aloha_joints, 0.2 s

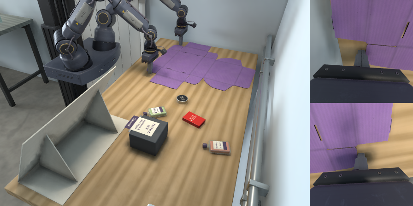R joints -40 51 -25 92 -3 49 31, 476 -39 782, 0 -5 -100, -12 -99 5, 0. L joints 15 40 -6 80 -22 55 -14, 526 397 783, 1 6 -100, -11 -99 -6, 0. Torso joints 407. Base. Camera 930 -1087 1459, -29 73 -62, 93 38 0
[0.254, 0.694, -0.107, 1.389, -0.388, 0.952, -0.238, 0.00, -0.696, 0.888, -0.428, 1.605, -0.048, 0.855, 0.540, 0.00, 0.407, 0.000, 0.000, 0.000]

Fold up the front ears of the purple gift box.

[0.233, 0.683, -0.107, 1.405, -0.389, 0.959, -0.219, 0.05, -0.710, 0.895, -0.426, 1.585, -0.045, 0.874, 0.554, 0.00, 0.407, 0.000, 0.000, 0.000]
